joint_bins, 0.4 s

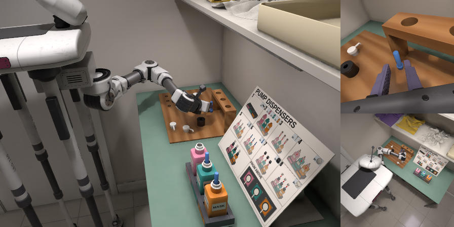R joints -54 89 98 130 151 113 -110, 739 64 67, 64 61 -47, 69 -73 -1, 28. Torso joints 589. Base. Camera 406 -1012 703, 11 85 -52, 98 -17 -6

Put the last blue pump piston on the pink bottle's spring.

132 131 120 134 110 134 122 65 129 128 128 128
